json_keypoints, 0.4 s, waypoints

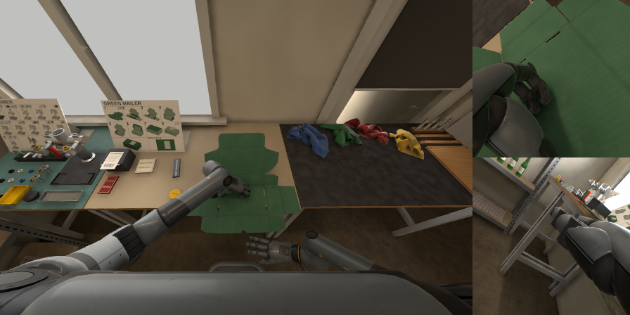R 219 -131 713, 9 40 -91, 20 89 41, 28, tips 58 103 73, 33 143 97, 6 153 102, -22 144 97. L 456 7 817, -1 11 -99, -6 99 11, 83, tips 18 17 120, 27 -81 104, 6 -85 111, -16 -79 105. Base. Head 0 52. Camera 124 -1 1548, 62 0 -79, 0 -100 0
{"right": {"points": [208.4, -179.3, 822.1, 214.4, -152.7, 702.7, 224.2, -109.7, 722.6], "thumb": [58.3, 103.0, 73.5], "index": [33.3, 142.8, 96.6], "middle": [5.6, 153.0, 101.6], "ring": [-21.9, 144.3, 97.3]}, "left": {"points": [457.2, -6.7, 936.2, 453.4, 57.8, 822.7, 459.1, -44.7, 811.2], "thumb": [17.5, 16.9, 120.2], "index": [27.2, -80.8, 104.4], "middle": [5.6, -85.0, 111.1], "ring": [-15.8, -78.8, 105.4]}, "base": [0.0, 0.0, 0.000], "head": [-0.001, 0.908]}

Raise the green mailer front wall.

{"right": {"points": [236.4, -178.4, 822.3, 242.6, -151.9, 703.0, 252.4, -109.1, 722.7], "thumb": [58.7, 102.7, 73.9], "middle": [5.6, 152.7, 101.9], "ring": [-22.0, 143.9, 96.7]}, "left": {"points": [456.8, -6.0, 920.3, 453.3, 58.4, 806.7, 459.0, -44.1, 795.4], "thumb": [17.3, 16.4, 121.1], "index": [27.7, -81.1, 105.0], "middle": [5.6, -84.9, 111.0], "ring": [-15.4, -79.4, 105.7]}, "base": [-0.1, 0.0, 0.000], "head": [-0.002, 0.908]}
